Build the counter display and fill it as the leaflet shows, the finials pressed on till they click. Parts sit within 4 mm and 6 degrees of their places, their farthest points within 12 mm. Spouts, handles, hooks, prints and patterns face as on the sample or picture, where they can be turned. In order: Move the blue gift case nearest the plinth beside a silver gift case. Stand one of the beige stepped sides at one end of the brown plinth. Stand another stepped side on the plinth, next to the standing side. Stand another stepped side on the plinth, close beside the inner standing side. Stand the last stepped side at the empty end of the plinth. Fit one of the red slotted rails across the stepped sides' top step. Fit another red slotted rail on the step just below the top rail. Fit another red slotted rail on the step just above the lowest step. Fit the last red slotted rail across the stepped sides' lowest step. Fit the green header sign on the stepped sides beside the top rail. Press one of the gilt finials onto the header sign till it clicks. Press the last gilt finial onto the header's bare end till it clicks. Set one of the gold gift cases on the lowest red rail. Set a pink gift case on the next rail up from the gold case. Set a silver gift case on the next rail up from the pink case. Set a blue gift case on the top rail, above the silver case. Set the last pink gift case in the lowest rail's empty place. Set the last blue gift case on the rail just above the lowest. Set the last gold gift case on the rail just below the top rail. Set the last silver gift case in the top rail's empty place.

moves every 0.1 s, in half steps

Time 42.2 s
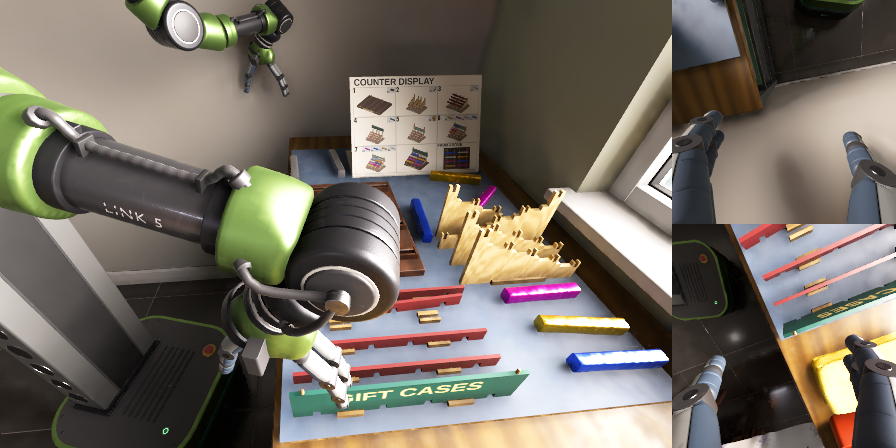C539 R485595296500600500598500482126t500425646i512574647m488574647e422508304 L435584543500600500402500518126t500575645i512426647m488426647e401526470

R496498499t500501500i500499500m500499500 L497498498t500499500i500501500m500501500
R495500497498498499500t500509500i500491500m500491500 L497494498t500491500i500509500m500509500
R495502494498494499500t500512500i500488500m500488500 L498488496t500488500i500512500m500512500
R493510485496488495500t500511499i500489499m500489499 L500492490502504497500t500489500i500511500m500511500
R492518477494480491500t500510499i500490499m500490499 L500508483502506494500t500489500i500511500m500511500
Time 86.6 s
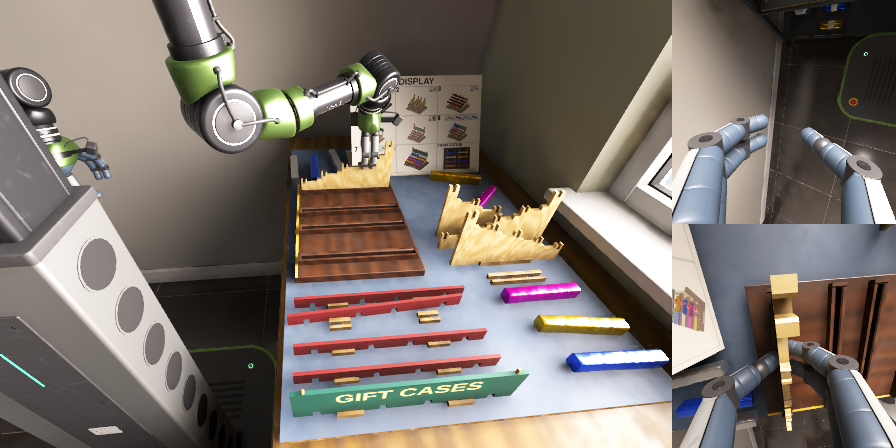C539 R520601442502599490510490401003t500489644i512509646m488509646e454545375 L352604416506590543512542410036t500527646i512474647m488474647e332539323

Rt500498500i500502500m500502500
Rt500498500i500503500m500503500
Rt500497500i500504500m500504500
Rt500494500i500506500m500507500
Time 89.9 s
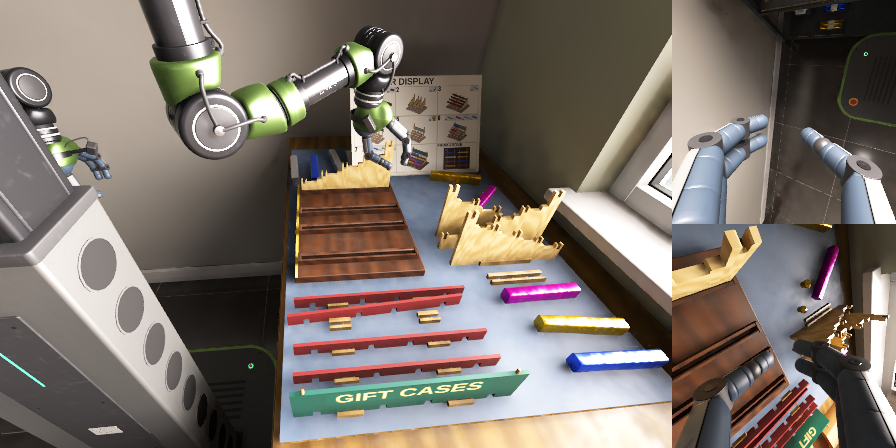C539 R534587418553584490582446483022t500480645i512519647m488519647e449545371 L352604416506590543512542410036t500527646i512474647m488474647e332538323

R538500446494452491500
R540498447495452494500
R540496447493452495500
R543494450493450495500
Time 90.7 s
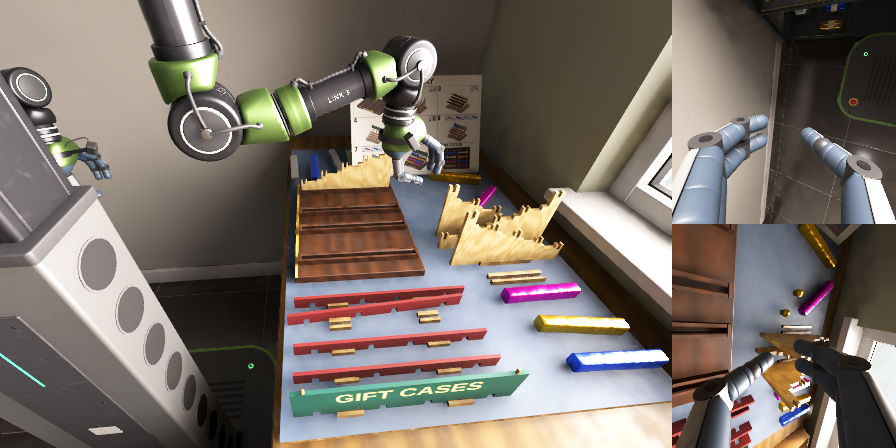C539 R549586401557581518573441533022t500480645i512519647m488519647e450545371 L352604416506590543512542410036t500527646i512474647m488474647e332538323

R552486458492452501500
R552486461490452503500
R554486462489452505500
R556486466489452505500
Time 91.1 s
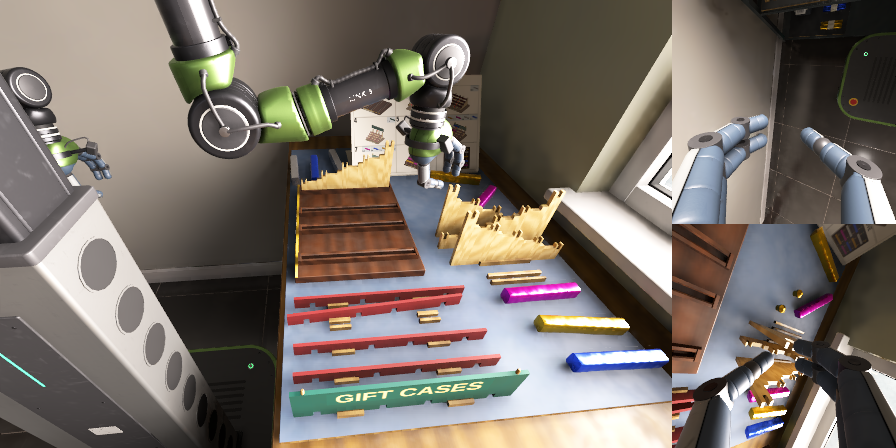C539 R558584395549582528562444555022t500480645i512519647m488519647e459545372 L352604416506590543512542410036t500527646i512474647m488474647e332538323

R556486469488454506500
R554488472487454508500
R556488473485454511500
R555490475484456513500
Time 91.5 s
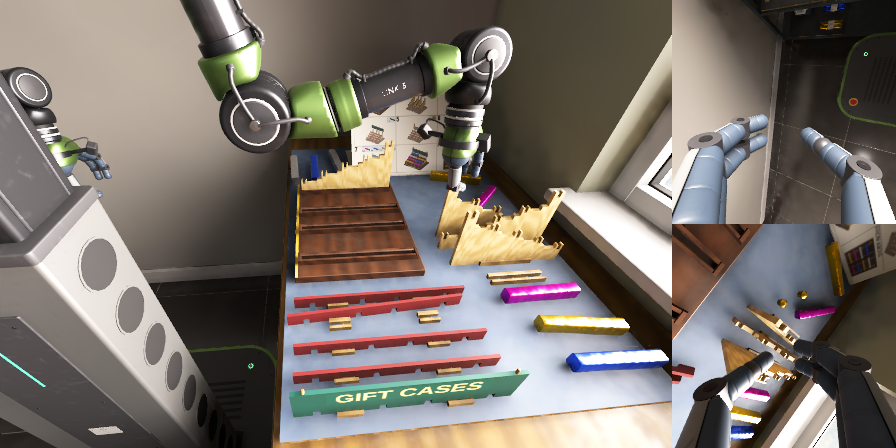C539 R567582391537586534547451573022t500480645i512519647m488519647e471542373 L352604416506590543512542410036t500527646i512474647m488474647e332538323

R553494477481456513500
R552500478481458513500
R549504479479458512500
R548510478478458514500
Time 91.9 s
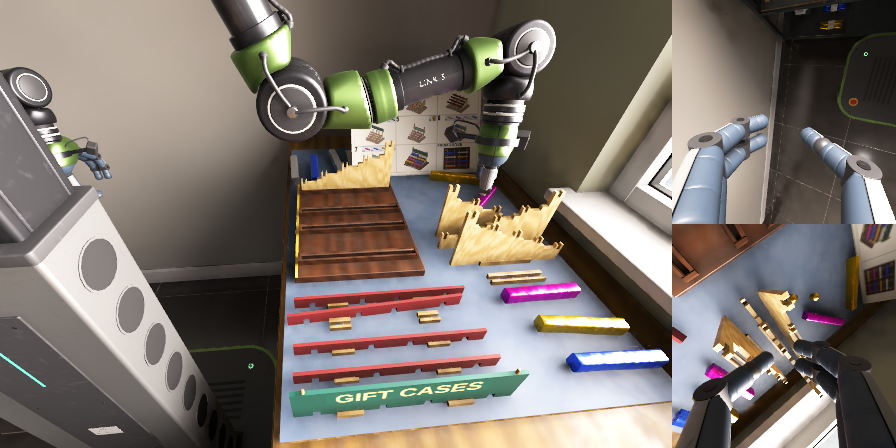C539 R576582387522592532531462587022t500480645i512519647m488519647e484538374 L352604416506590543512542410036t500527646i512474647m488474647e332538323

R545516475476458513500
R541526473474460513500
R540534472474460513500
R538542471472462512500
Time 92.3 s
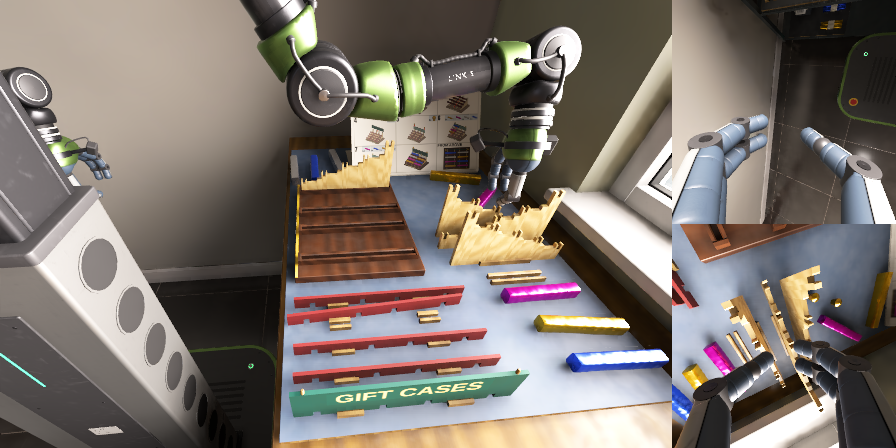C539 R583586383509597522512477597022t500480645i512519647m488519647e495533376 L352604416506590543512542410036t500527646i512474647m488474647e332538323

R535548471473462510500
R527552473475468507500
R521552478479472505500
R512548484486482502500
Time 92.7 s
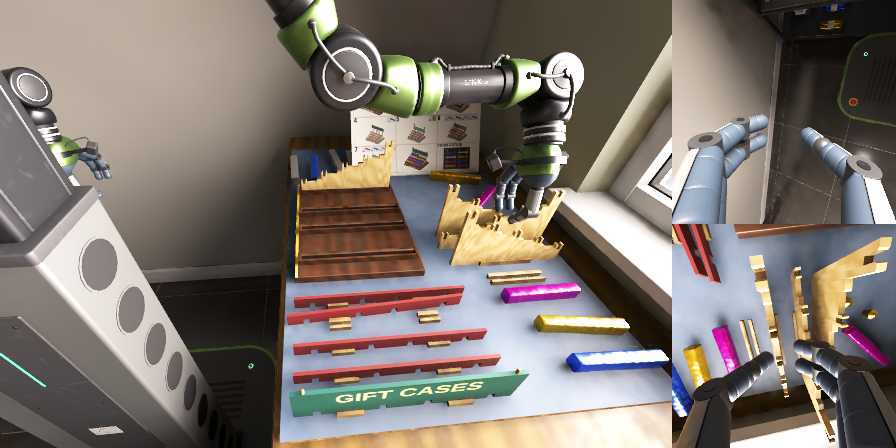C539 R588595378500600509494491599022t500480645i512519647m488519647e502528378 L352604416506590543512542410036t500527646i512474647m488474647e332538323

R507538490492490501500
R501524496
hold
R498502499
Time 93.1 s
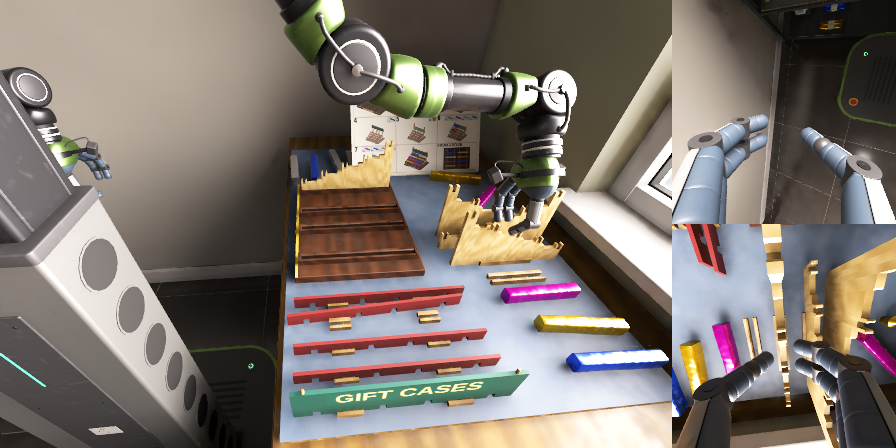C539 R589600377499600506489494599022t500480645i512519647m488519647e504526379 L352604416506590543512542410036t500527646i512474647m488474647e332538323

hold
hold
R497506498
R497514498
R497526498
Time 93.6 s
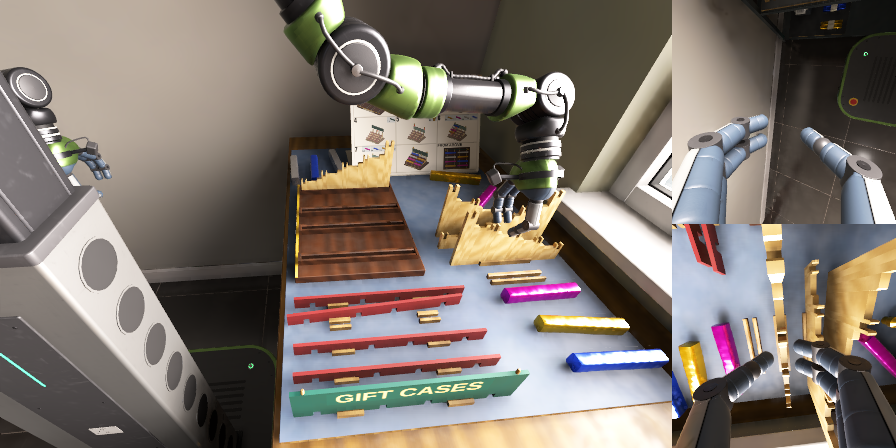C539 R589601377499600506489494599022t500480645i512519647m488519647e504526378 L352604416506590543512542410036t500527646i512474647m488474647e332538323

R497536498498500499500
R497542498
R496542499
R497536500
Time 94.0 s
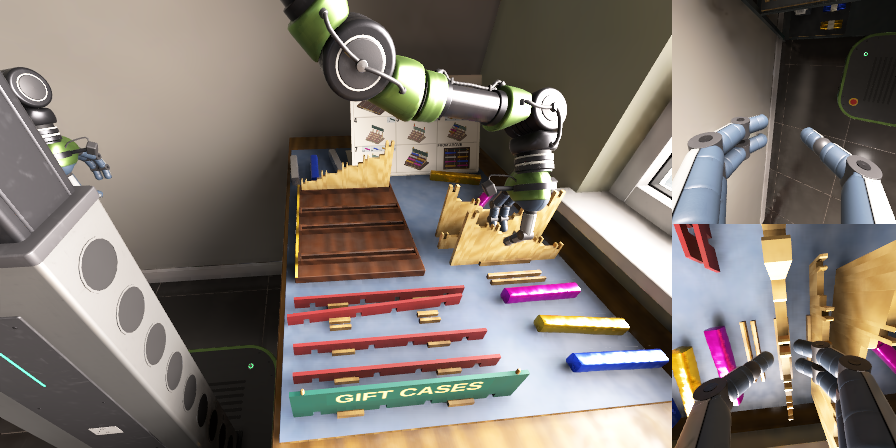C539 R589608377499600505489495599022t500480645i512519647m488519647e506525379 L352604416506590543512542410036t500527646i512474647m488474647e332538323

R497526500
R498516499
hold
hold
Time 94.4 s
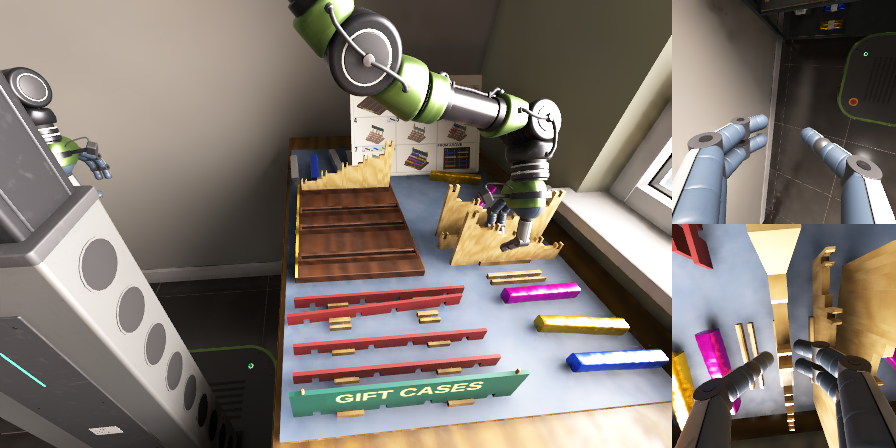C539 R589611377499600505489495599022t500480645i512519647m488519647e508523379 L352604416506590543512542410036t500527646i512474647m488474647e332538323

Rt500504500i500496500m500496500
Ri500495500m500495500
Rt500505500i500495500m500495500
Rt500505500i500495500m500495500
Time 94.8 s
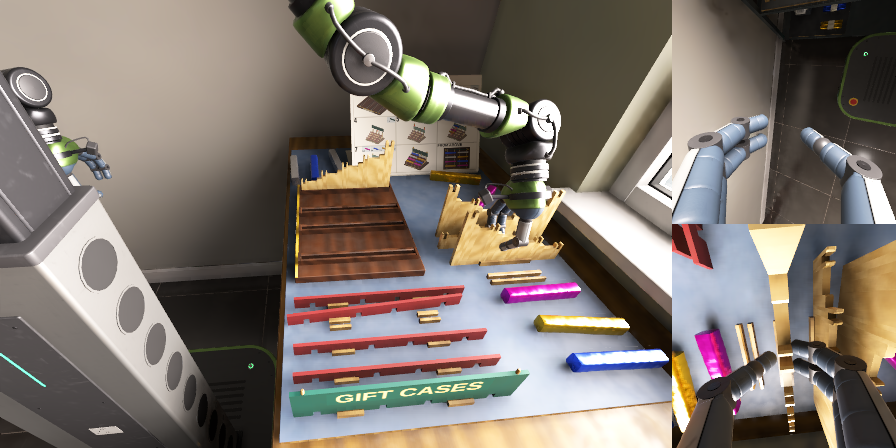C539 R589611377499600505489495599014t500484645i512515647m488515647e508523379 L352604416506590543512542410036t500527646i512474647m488474647e332538323

Rt500505500i500495500m500495500
Rt500505500i500495500m500495500
Rt500505500i500494500m500494500
Rt500506498i500495498m500495498
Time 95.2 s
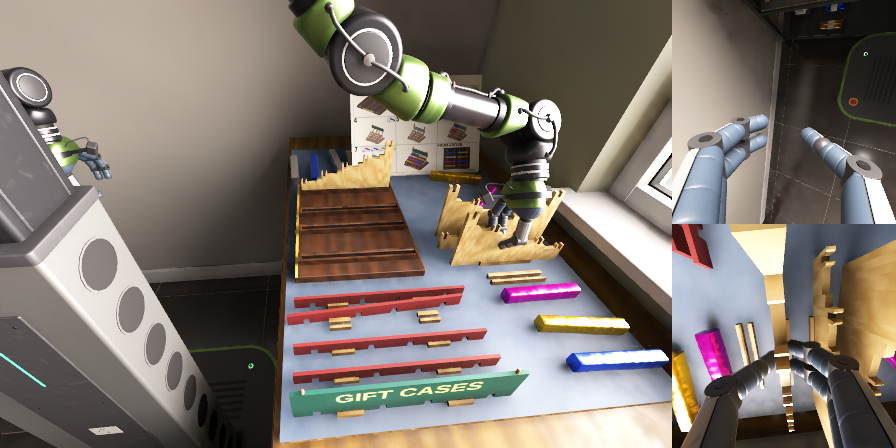C539 R589611377499600505489495599006t500488646i512511648m488511648e508523379 L352604416506590543512542410036t500527646i512474647m488474647e332538323

Rt500519489i500485492m500485492
Rt500530480i500476486m500476486
R498496499t500532478i500473485m500473485
R498484499i500473485m500473485
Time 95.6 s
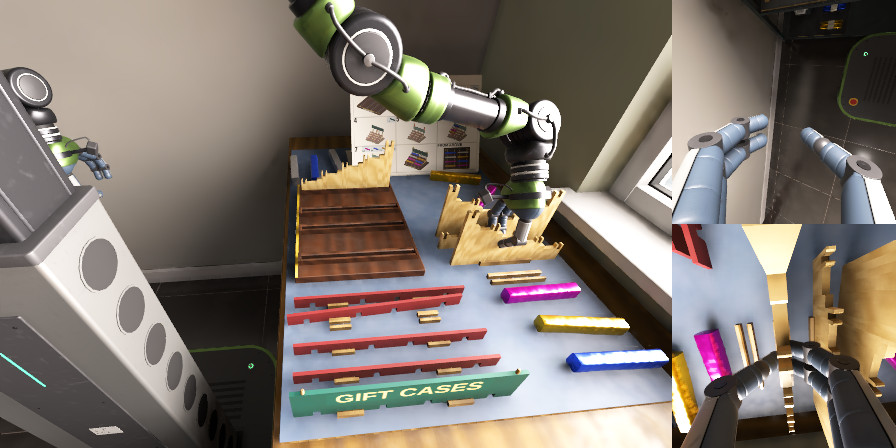C539 R589611377499600505489495599002t500491644i512510646m488510646e508523379 L352604416506590543512542410036t500527646i512474647m488474647e332538323

R496474499501502498500t500530480
R488460499504508501500
R479452502507518500500
R469446502514528500500
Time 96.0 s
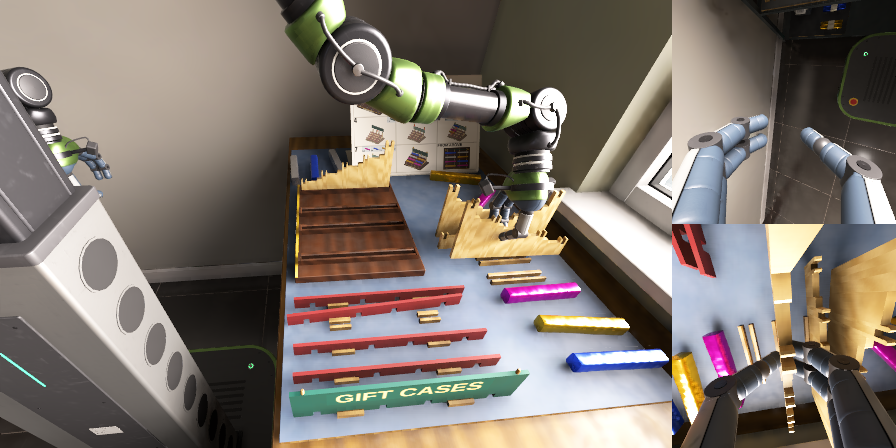C539 R587605377500600508495492600002t500491644i512510646m488510646e504526378 L352604416506590543512542410036t500527646i512474647m488474647e332538323

R458448504518536498500
R452454505521542498500
R449460506522544496500
R448468505522544496500
